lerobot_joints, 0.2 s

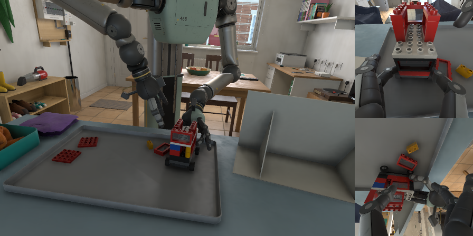R joints 89 85 -118 127 -44 -7 -26, 388 -299 130, 20 36 -91, -86 50 1, 76, tips 0 -48 145, 23 103 129, 0 46 147, -23 102 130. L joints 16 9 -76 88 19 -27 107, 452 -222 48, 62 -65 -44, -75 -66 -7, 58, tips 0 40 145, 23 -77 145, 0 -36 147, -23 -78 145. Torso joints 788. Base. Camera 984 -638 410, -76 52 -38, 54 84 6
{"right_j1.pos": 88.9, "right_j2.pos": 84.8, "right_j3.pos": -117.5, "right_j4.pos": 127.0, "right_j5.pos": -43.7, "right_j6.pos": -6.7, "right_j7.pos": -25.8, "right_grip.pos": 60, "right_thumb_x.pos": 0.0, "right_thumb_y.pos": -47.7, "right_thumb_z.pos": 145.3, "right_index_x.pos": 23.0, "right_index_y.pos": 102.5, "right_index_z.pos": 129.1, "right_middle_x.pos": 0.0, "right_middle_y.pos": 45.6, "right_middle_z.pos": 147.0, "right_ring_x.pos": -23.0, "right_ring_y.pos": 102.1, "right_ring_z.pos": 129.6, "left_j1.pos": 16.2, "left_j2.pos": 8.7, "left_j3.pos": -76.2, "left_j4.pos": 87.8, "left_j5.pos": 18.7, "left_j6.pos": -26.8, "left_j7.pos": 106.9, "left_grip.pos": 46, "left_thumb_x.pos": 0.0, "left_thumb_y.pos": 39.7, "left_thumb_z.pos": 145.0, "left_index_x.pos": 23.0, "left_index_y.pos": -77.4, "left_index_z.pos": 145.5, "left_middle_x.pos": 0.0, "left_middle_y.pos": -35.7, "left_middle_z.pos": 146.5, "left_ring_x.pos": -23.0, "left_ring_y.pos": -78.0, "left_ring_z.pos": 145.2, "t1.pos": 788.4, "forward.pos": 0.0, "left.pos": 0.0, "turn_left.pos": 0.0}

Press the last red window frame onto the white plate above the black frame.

{"right_j1.pos": 84.8, "right_j2.pos": 88.1, "right_j3.pos": -119.7, "right_j4.pos": 127.9, "right_j5.pos": -34.5, "right_j6.pos": -10.7, "right_j7.pos": -24.7, "right_grip.pos": 61, "right_thumb_x.pos": 0.0, "right_thumb_y.pos": -48.1, "right_thumb_z.pos": 145.2, "right_index_x.pos": 23.0, "right_index_y.pos": 102.3, "right_index_z.pos": 129.4, "right_middle_x.pos": 0.0, "right_middle_y.pos": 46.0, "right_middle_z.pos": 147.0, "right_ring_x.pos": -23.0, "right_ring_y.pos": 102.4, "right_ring_z.pos": 129.3, "left_j1.pos": 16.2, "left_j2.pos": 8.7, "left_j3.pos": -76.2, "left_j4.pos": 87.7, "left_j5.pos": 18.8, "left_j6.pos": -26.8, "left_j7.pos": 106.8, "left_grip.pos": 34, "left_thumb_x.pos": 0.0, "left_thumb_y.pos": 20.9, "left_thumb_z.pos": 141.4, "left_index_x.pos": 23.0, "left_index_y.pos": -78.1, "left_index_z.pos": 144.9, "left_middle_x.pos": 0.0, "left_middle_y.pos": -7.2, "left_middle_z.pos": 138.8, "left_ring_x.pos": -23.0, "left_ring_y.pos": -78.2, "left_ring_z.pos": 144.9, "t1.pos": 788.4, "forward.pos": -0.1, "left.pos": 0.0, "turn_left.pos": 0.0}
